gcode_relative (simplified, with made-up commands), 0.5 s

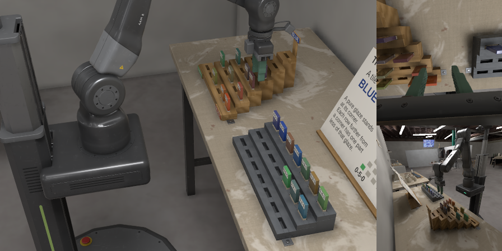R 552 97 988, 0 0 -100, 0 -100 0, 45. Base. Camera 88 -1206 1802, 14 79 -59, 98 -20 -3

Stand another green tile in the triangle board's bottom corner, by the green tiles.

G91 G1 X-10.7 Y-119.3 Z-2.0
